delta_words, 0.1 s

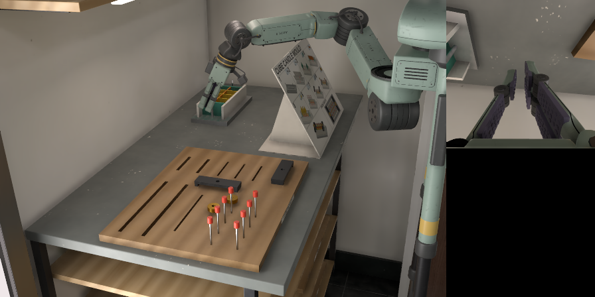R -70 576 1591, -42 90 7, -18 -1 -98, 12. Base. Camera 690, -1 42 91, 100 3 0

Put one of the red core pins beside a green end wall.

R up 1 near 1 tipaway 0 B467525561
